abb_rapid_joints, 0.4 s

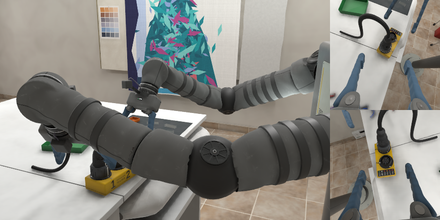R joints 58 26 -42 90 -139 100 -52, 638 -55 91, 24 57 -79, 92 -39 0, 124. L joints 77 23 -51 51 -125 115 -105, 691 136 127, -2 -60 -80, -100 4 0, 124. Camera 379 835 487, 15 -94 -30, -99 -16 -1
T_ROB_R: MoveAbsJ [58.0,25.8,-42.0,89.6,-139.1,99.9,-52.2], vmax, fine, tool0;
T_ROB_R: g_MoveTo 124.0;
T_ROB_L: MoveAbsJ [76.8,23.1,-50.8,50.9,-125.1,115.1,-105.1], vmax, fine, tool0;
T_ROB_L: g_MoveTo 124.0;

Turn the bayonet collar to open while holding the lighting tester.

T_ROB_R: MoveAbsJ [54.6,23.7,-42.7,87.4,-140.8,95.6,-52.2], vmax, fine, tool0;
T_ROB_R: g_MoveTo 92.0;
T_ROB_L: MoveAbsJ [72.8,18.1,-49.7,51.9,-126.6,109.4,-99.7], vmax, fine, tool0;
T_ROB_L: g_MoveTo 71.7;
